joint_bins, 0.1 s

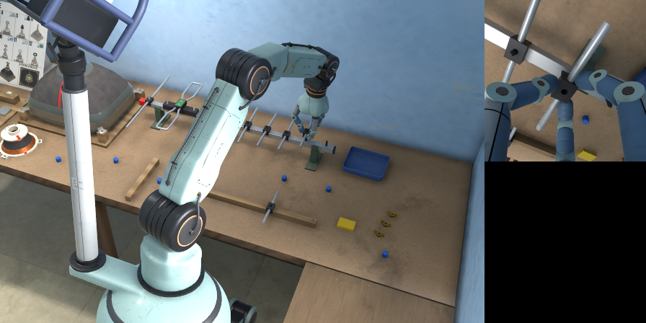R joints 19 29 76 9 65 67, 540 -160 839, 0 8 -100, 1 -100 -8, 22, tips 0 -17 146, 18 10 147, -18 10 147. Torso joints 110. Base. Camera -751 -471 1915, 68 28 -68, 38 -92 0

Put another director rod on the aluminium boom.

126 127 130 123 125 133 14 128 128 128 128 128 128 128 128 128 128 128 128 128
